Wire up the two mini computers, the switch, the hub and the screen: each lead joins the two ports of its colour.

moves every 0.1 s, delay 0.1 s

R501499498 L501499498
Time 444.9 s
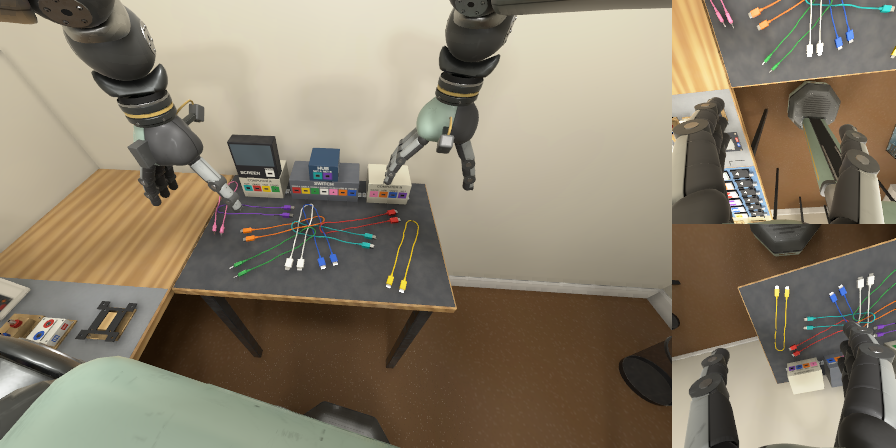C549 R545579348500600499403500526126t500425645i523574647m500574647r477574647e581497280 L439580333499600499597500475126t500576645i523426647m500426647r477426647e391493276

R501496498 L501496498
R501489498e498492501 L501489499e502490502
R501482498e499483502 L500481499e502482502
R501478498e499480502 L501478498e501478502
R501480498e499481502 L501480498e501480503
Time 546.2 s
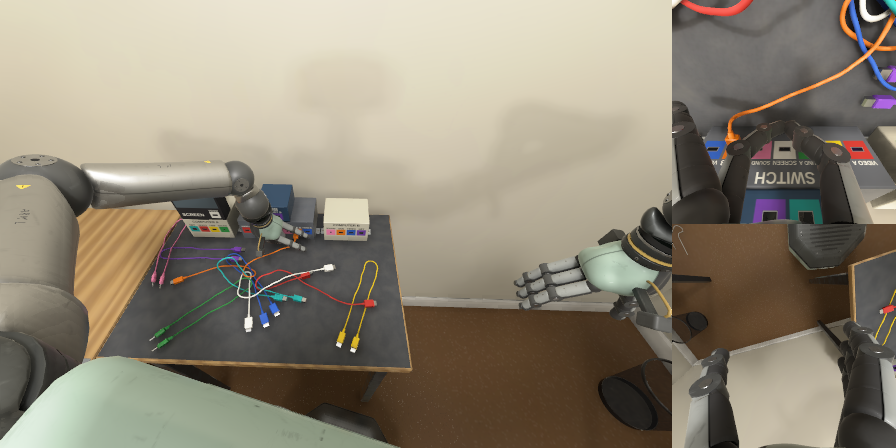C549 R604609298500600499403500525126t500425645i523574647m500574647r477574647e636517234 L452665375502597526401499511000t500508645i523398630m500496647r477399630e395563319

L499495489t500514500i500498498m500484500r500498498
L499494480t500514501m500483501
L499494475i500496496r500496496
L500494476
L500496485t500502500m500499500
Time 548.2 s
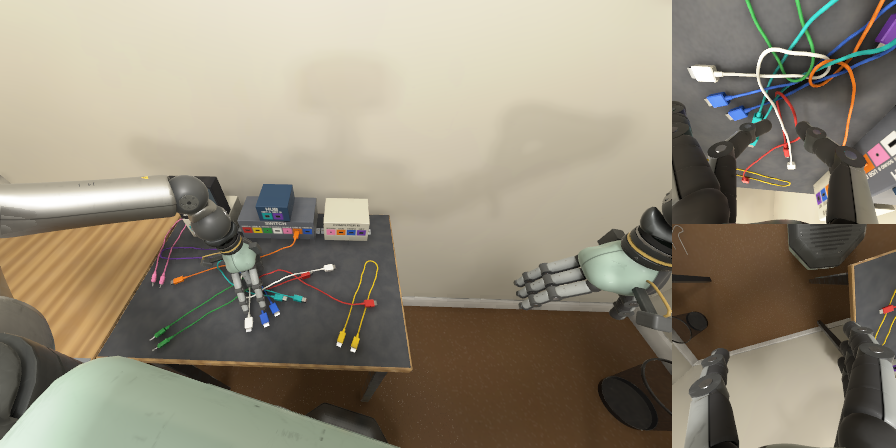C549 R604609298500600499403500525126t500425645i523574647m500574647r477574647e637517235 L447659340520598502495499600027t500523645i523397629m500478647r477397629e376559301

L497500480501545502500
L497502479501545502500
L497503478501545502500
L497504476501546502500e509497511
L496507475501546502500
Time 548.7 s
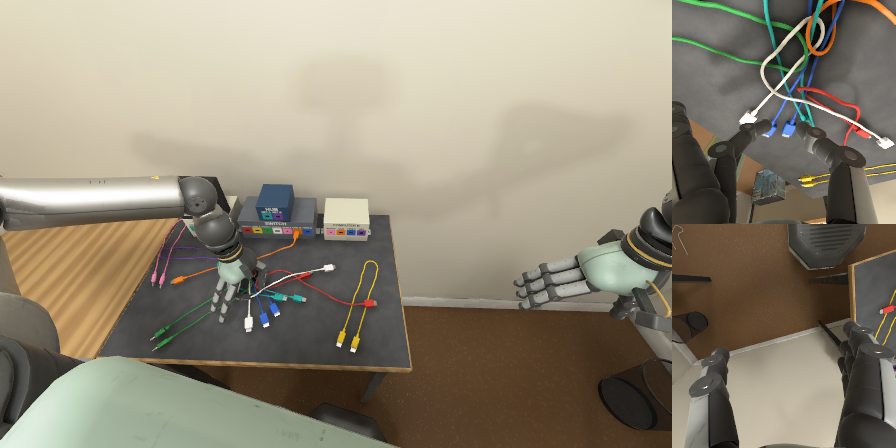C549 R604609298500600499403500525126t500425645i523574647m500574647r477574647e636517235 L445660329512599488573499568027t500523645i523397629m500478647r477397629e379558304

L496511475502542501500
L496517476501530500500
L496520479501517500500
L497513488500507500500
L499504496500502500500
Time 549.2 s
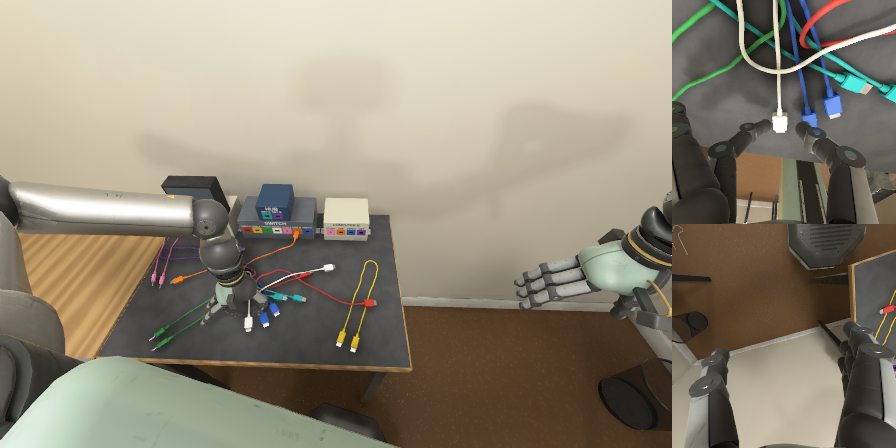C549 R604609298500600499403500525126t500425645i523574647m500574647r477574647e636517235 L443668316501599486600500509027t500523645i523397629m500478647r477397629e381559307

hold
hold
L497498500501501500500
L496499500502502500500
L497502500
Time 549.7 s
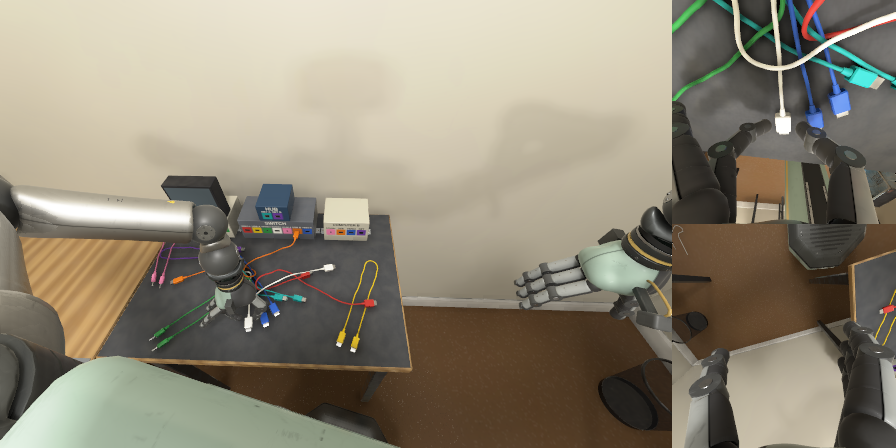C549 R604609298500600499403500525126t500425645i523574647m500574647r477574647e636517235 L442669316501599487600500506027t500523645i523397629m500478647r477397629e381560307

L498505499
L499507499
L500507499
L500504499
L500501499
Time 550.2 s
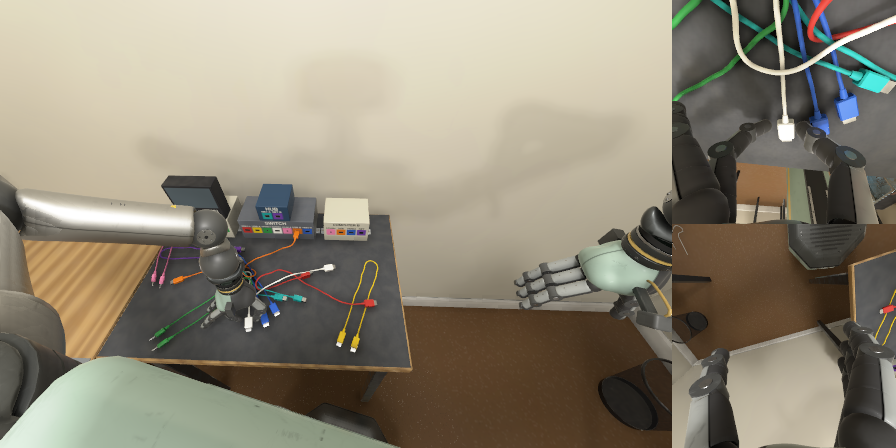C549 R604609298500600499403500525126t500425645i523574647m500574647r477574647e636517235 L441672316501599487600500505027t500523645i523397629m500478647r477397629e381561307

hold
hold
L500503500t500498500m500502500
L500505500t500495500m500505500
L499505501
Lt500495500
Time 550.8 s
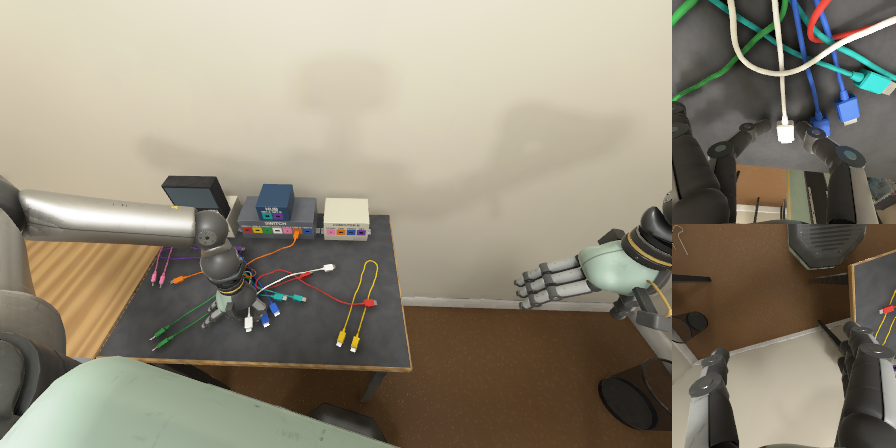C549 R604609298500600499403500525126t500425645i523574647m500574647r477574647e636517235 L442673316501599488600500505027t500522645i523397629m500478647r477397629e381561307

L498505501t500495500m500505500
L498505502t500495500m500505500
L498503502t500495500m500505500
L497499501t500498500m500502500
L498485502500497501500t500494497i500502502m500510496r500502502
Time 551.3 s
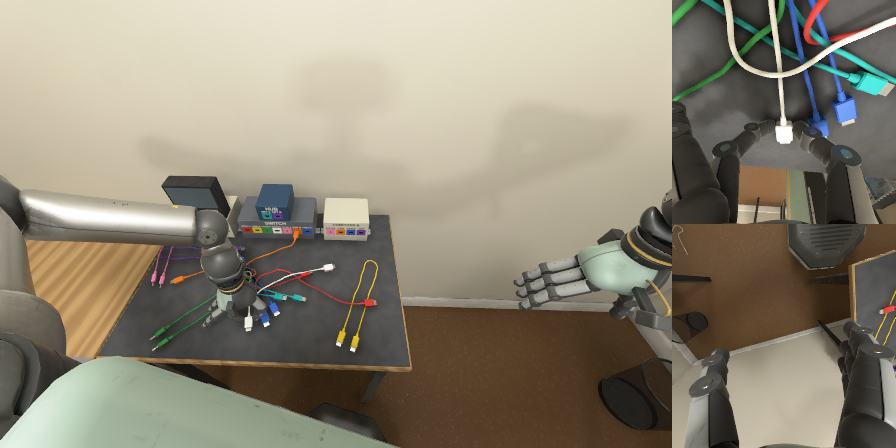C549 R604609299500600499403500525126t500425645i523574647m500574647r477574647e636517236 L442672317501599488600499505018t500518645i523397629m500483647r477397629e381561307

L501471505500491501500t500487494i500506505m500520491r500505504e497486498
L503467512500476500500t500482492m500528486r500506505e495486495
L504470520499461499500t500485494i500506505m500523489r500506505e493490493
L505477526498454499500t500484493i500506505m500525488r500506505e496493495
L505484528499454499500t500483492i500506505m500526487r500506505e498496499
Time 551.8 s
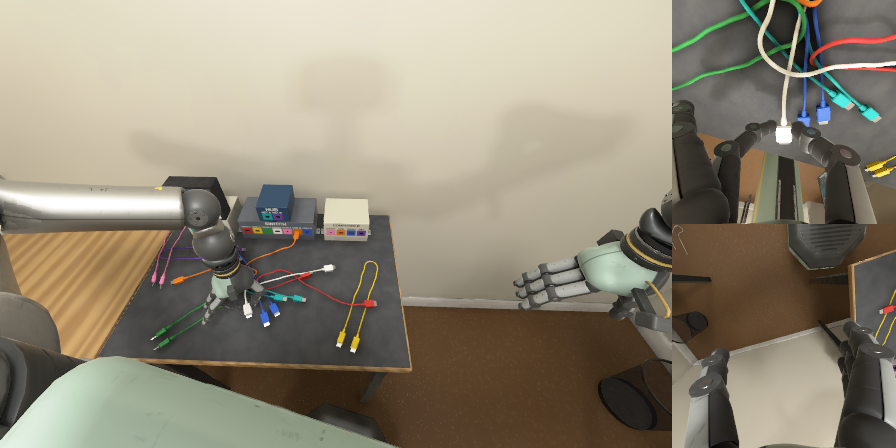C549 R604609298500600499403500525126t500425645i523574647m500574647r477574647e636517235 L442660322505599488592500539014t500517644i523403634m500485646r477403633e378557304

L505490527499454499500i500507505r500507505e499499500
L505494526499454498500r500507504e499500499
L504496525500454498500r500507504
L504497525500454498500t500484493i500503502r500507504
L504499524500454499500i500503502r500507504
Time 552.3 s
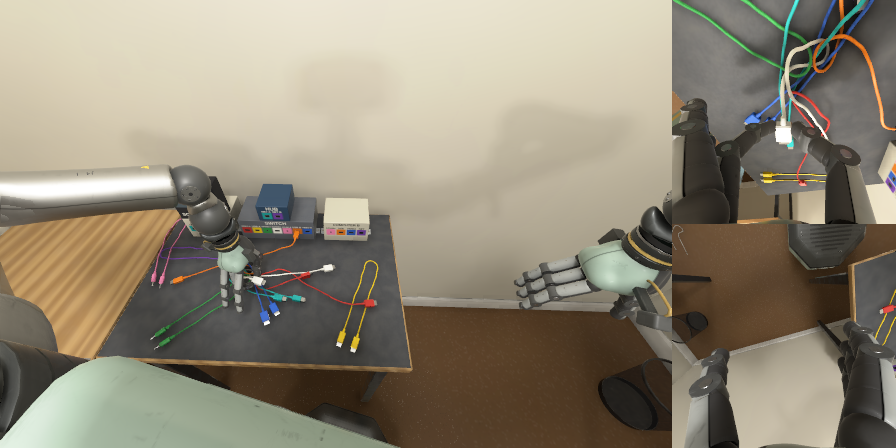C549 R604609298500600499403500525126t500425645i523574647m500574647r477574647e636517235 L446655337516599496529499596014t500516644i523411640m500485646r477413640e377555302

L505500524501454499500r500507504
L506500525501453499500
L506500526501454498500e510499512
L506502526502455498500
L506503527502454499500
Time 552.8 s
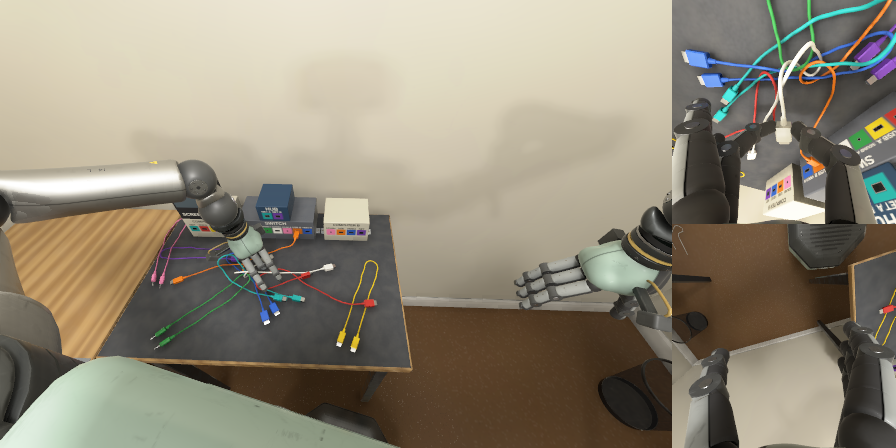C549 R604609298500600499403500525126t500425645i523574647m500574647r477574647e636517235 L448655352515598511444499583014t500516644i523414642m500485646r477421645e380557306

L506507530501454499500
L506510533502456500500
L505515530502469500500
L504516526501483500500
L502510520501492500500e517504512
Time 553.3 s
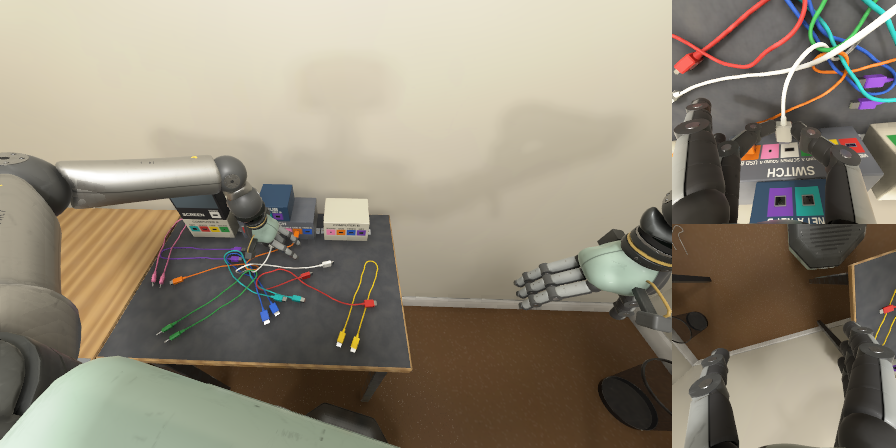C549 R604609298500600499403500525126t500425645i523574647m500574647r477574647e636517235 L451660369503598521402499520014t500516644i523414642m500485646r477421645e392561317

L500502512t500486494m500523489e510499507
L499499505t500488495m500520491
Lt500494498m500512495r500501500
hold
hold
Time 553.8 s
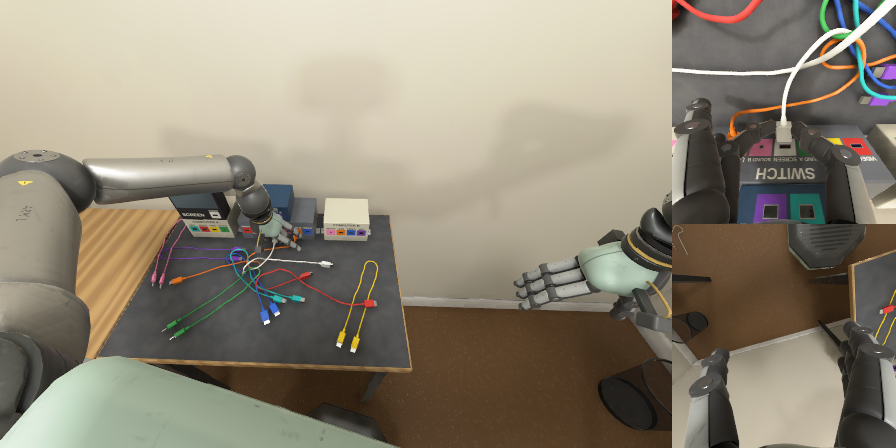C549 R604609298500600499403500525126t500425645i523574647m500574647r477574647e636517235 L452664375501598522401499513015t500517644i523414642m500484646r477421645e396562320

Lr500501500
L499499501499500499500
L499500505499499497500
L499500506499499497500t500492497m500513495
L499500505m500511496
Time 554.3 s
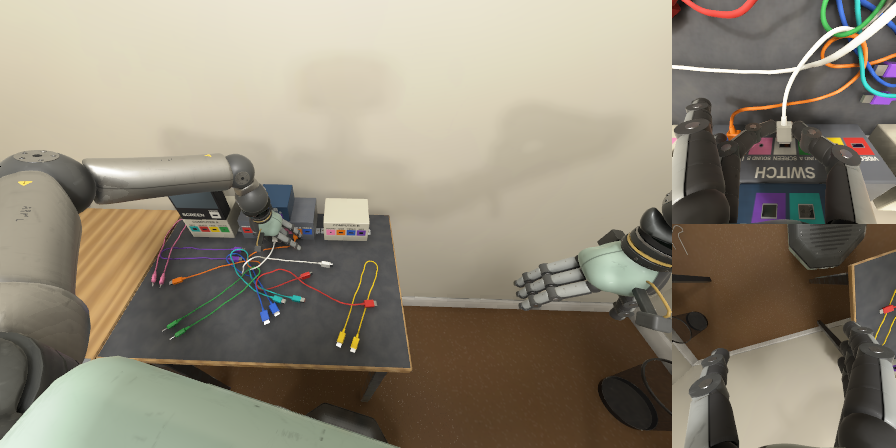C549 R604609298500600499403500525126t500425645i523574647m500574647r477574647e636517235 L452664377503598521401501512015t500517644i523414642m500485646r477423645e396562320

L500499504t500491496m500514494
L500499504t500489496i500499499m500517493
L500499504t500488495m500518492
Lt500486495i500501500m500521491
Lt500485494i500503501m500524489
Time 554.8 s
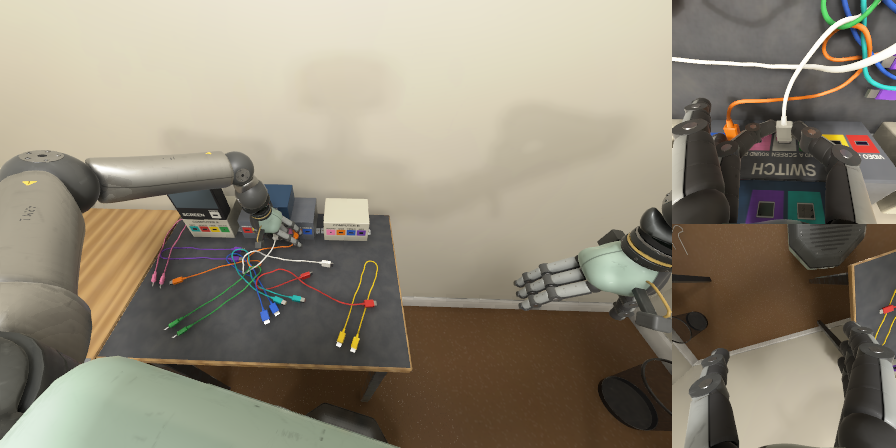C549 R604609298500600499403500525126t500425645i523574647m500574647r477574647e636517235 L452664379505598520401502512015t500517644i523414642m500485646r477422645e397562321

Lt500483493i500504502m500526487
Li500504502
Li500505502
L500499504t500476488i500503501m500536478r500499500
L500500508502499500500t500473485i500503501m500540474r500500501
